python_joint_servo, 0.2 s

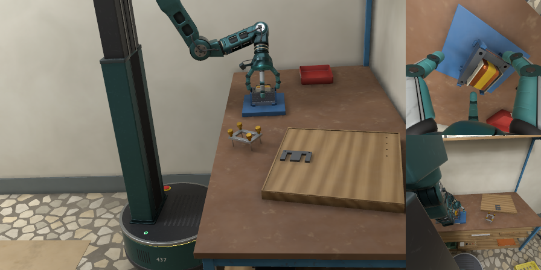R joints -15 18 88 -42 -110 -92, 472 32 92, 0 0 -100, -5 100 0, 122, tips 0 -69 153, 60 35 153, -60 35 153. Torso joints 721. Base. Camera 622 -1857 774, -20 88 -42, 98 18 -10
arm.servo_j([-0.256, 0.322, 1.535, -0.731, -1.923, -1.606])
arm.gripper.move(0.122)
arm.move_thumb(0.000, -0.069, 0.153)
arm.move_index(0.060, 0.035, 0.153)
arm.move_middle(-0.060, 0.035, 0.153)
torso.move(0.721)
base.move(0.000, 0.000, 0.000)

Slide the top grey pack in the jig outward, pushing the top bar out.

arm.servo_j([-0.254, 0.315, 1.504, -0.722, -1.891, -1.579])
arm.gripper.move(0.123)
